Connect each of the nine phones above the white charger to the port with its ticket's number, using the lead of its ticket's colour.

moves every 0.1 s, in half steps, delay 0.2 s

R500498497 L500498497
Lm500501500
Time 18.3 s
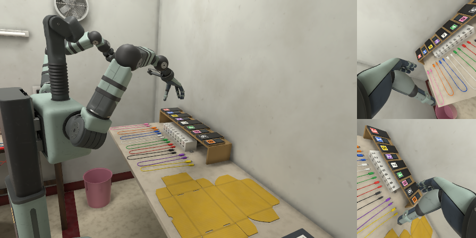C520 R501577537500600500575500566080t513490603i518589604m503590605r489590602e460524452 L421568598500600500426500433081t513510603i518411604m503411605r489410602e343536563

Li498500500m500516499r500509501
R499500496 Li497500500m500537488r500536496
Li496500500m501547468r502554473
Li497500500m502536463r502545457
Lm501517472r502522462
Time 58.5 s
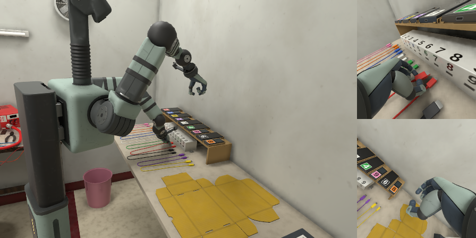C520 R529569516497600509594500535010t514523590i514556591m505537562r491534555e489505438 L500660576548587514529500404005t515473590i515448591m506462553r492466548e448564541

R518536473508536502500 L444484523500534500500
R518536473508536502500 L441488524500536500500
R519536471509536500500 L442490522498536499500
R518538473510536498500 L443492520498534499500
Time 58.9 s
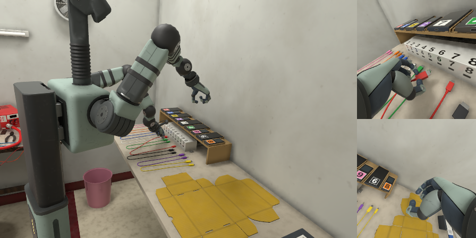C520 R534577510499599517600499508010t514523590i514556591m505537562r491534555e492507438 L490653580550587506511500401004t515473590i519449592m506462553r492465547e439552550

R518536473510536498500 L444492521500534500500
R519536471510536498500 L444490521500536500500
R519536471509538496500 L444490521498536499500t502488494i498512493r500499500
R518538473509536496500 L447490520499536497500
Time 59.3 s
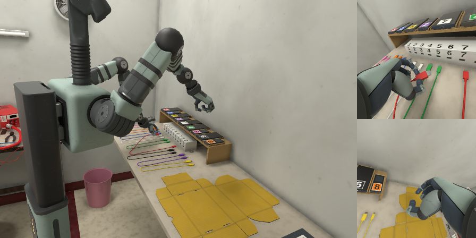C520 R539585505505597523598500481010t514523590i514556591m505537562r491534555e495509441 L477652585549587492484500401004t515472590i519449592m506462553r492465547e426545559

R518536473509536496500 L447492520501536498500
R519536471509536496500 L447490520501536498500
R517538471509536496500e506520532 L447488520501536498500
R517538471507536495500e502518537 L447490520500536500500
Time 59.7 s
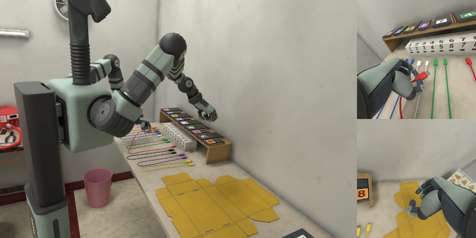C520 R543593499515595528589499454010t514523590i514556591m505537562r491534555e498513446 L465650590545587479459500409005t516473590i515448592m506462553r492464547e414544566

R519536471508536493500 L447492520500536500500
R519536471506538492500e505526538 L444492521500536500500
R520536474505538494500e499526542 L447492520500536500500
R520536474506536492500e505530538 L450492520500534500500
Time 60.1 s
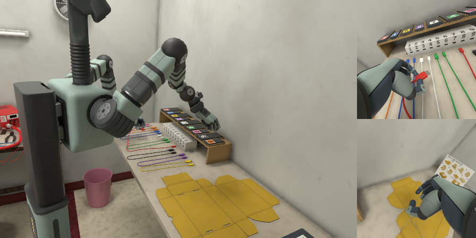C520 R548602494526592528573500432010t514523590i514556591m505537562r491534555e499517452 L453648594538587468436500423005t516473590i515449592m506462553r492464547e404546570

R519538471506536492500e509534536 L454492515500528500500
R519538471504536491500e503534539 L463492511500522500500
R518534473504534491500e503536538 L481496506500514500500
R516530477504530493500 L493498501
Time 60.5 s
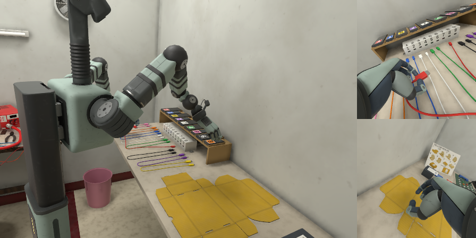C520 R553610488539589523551500414010t514523590i514556591m505537562r491534555e500523460 L441647599529587460419500442005t516473590i515449592m506462553r492464547e396550573

R510518485502518496500
R504506493501506498500
hold
hold
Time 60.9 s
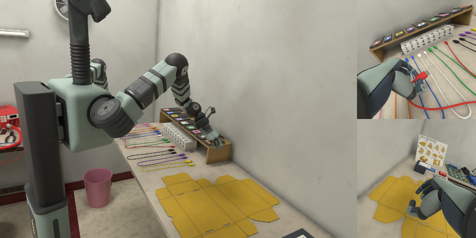C520 R557617484547587516531500405010t514523590i514556591m505537562r491534555e501529465 L439647600526587458415500447005t516473590i515449592m506462553r492464547e394551574

hold
hold
R500500496 L502498496
hold
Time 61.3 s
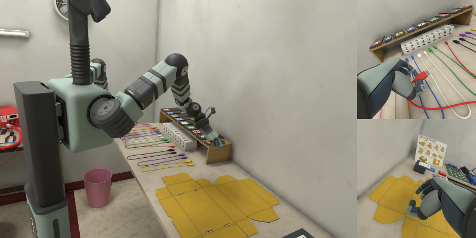C520 R556617484548587516531500405010t514523590i514556591m505537562r491534555e501529465 L439647600526587458415500447005t516473590i515449592m506462553r492464547e394551574

R500498496 L502498496
hold
hold
hold
hold
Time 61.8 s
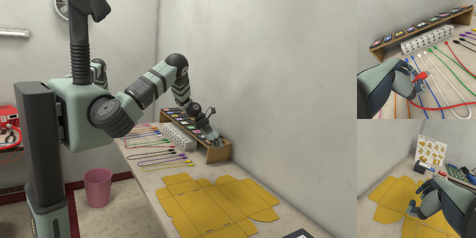C520 R557616484548587516531500405010t514523590i514556591m505537562r491534555e501529465 L439647600526587458415500447005t516473590i515449592m506462553r492464547e395551574

hold
R483500489 L499498497500486500500
R463500479 L499498497500474500500
R445498468e477474497 L497496496500470500500
R436496463500498500500e470468496 L498496495500468500500
R454498472500484500500 L498498495500466500500
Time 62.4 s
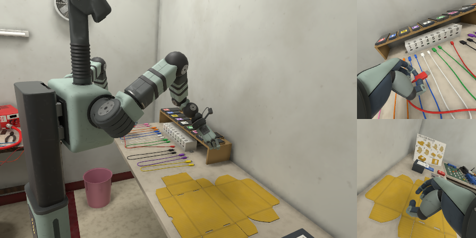C520 R551617481547587516531500405010t514523590i514556591m505537562r491534555e501528464 L439647600532587461423500437005t516473590i515449592m506462553r492464547e394549573

R480500486500470500500 L499498497500466500500
R496502491502466501500 L501498498500468500500e513486493
R499500493501464503500 L502498496502468501500
R498500495500462500500 L500498496502468501500
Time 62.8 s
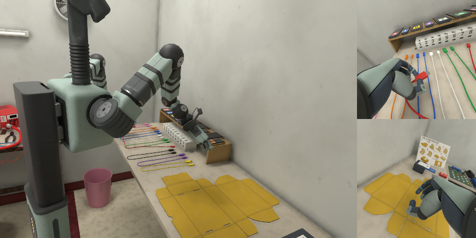C520 R543616477546586521542500409010t514523590i514556591m505537562r491534555e497521461 L439647600540586469439500421005t516473590i515449592m506462553r492464547e394545572

R496500494500462500500 L500498496500468500500
R496498494500462500500 L497498496500468500500
R496498494500462500500 L499498497500468500500
R496500494502462501500 L502498496500466500500
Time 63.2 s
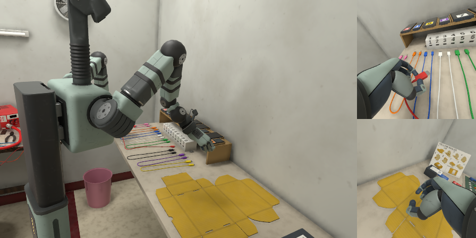C520 R542617476536587534569500427010t514523590i514556591m505537562r491534555e498518455 L439647600547587481463500407005t516473590i515449592m506462553r492464547e397542570

R499500493502462501500 L500500496500468500500
R499500493500462500500 L500498496500482500500
R498500495500462500500
R497500496500464500500
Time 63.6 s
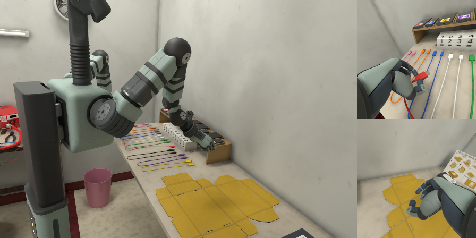C520 R542616476525587543587500450010t514523590i514556591m505537562r491534555e502516445 L440647600550586493486500401005t516473590i515449592m506462553r492464547e400539568

R495500497500462500500
R495500497502462501500
R497500496502462501500
R498500495500462500500
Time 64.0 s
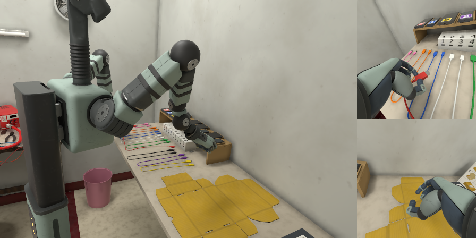C520 R541617476512587549597500477010t514523590i514556591m505537562r491534555e507517427 L440647600550586493486500401005t516473590i515449592m506462553r492464547e401539568

R497498496500460500500
R496498498500460500500
R498498499500460500500
R498500499500460500500
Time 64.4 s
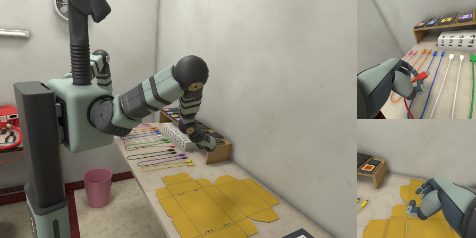C520 R541616475497586550600500505010t514523590i514556591m505537562r491534555e511526402 L440647600550586493486500401005t516473590i515449592m506462553r492464547e401539568

R496498498501462498500
R496498498501462498500
R496498498500462500500
R497500496500462500500
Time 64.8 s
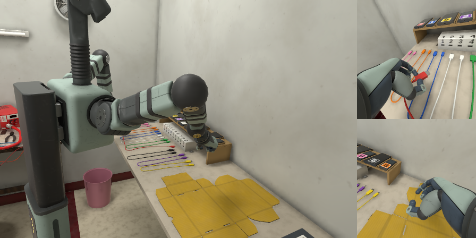C520 R540616474485586548595500530010t514523590i514556591m505537562r491534555e510535387 L440647600550586493486500401005t516473590i515449592m506462553r492464547e401539568

R497500496500462500500e503518490
R498498499501462498500
R498498499501462498500
R497498496500462500500
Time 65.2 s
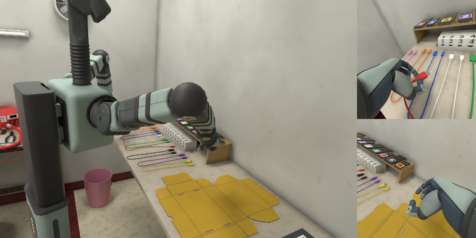C520 R540617474470586541581500559010t514523590i514556591m505537562r491534555e510540382 L440647600550586493486500401005t516473590i515449592m506462553r492464547e401539568

R497498496500462500500 Lt499488494
R497498496500464500500
R498498499500464500500
R498500499500462500500
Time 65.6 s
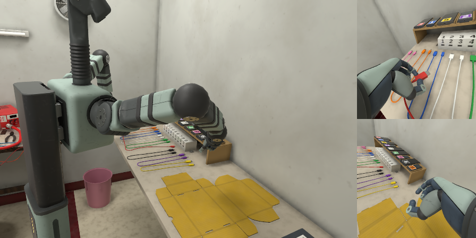C520 R539617473460587530560500580010t514523590i514556591m505537562r491534555e512541384 L440647600550586493486500401005t516473590i515449592m506462553r492464547e401539568

R497500496500462500500
R497498496500464500500
R499498497500464500500
R499498497500462500500
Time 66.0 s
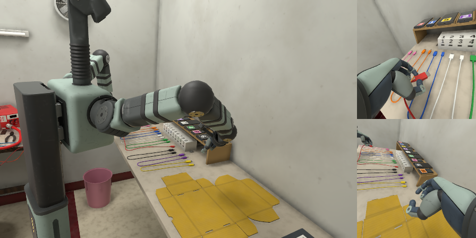C520 R539617473454587519538500592010t514523590i514556591m505537562r491534555e515540391 L440647600550586493486500401005t515473590i515448592m506462553r492464547e401539568

R499498497500462500500
R501498498500464500500
R503498499500464500500
R501498498500462500500
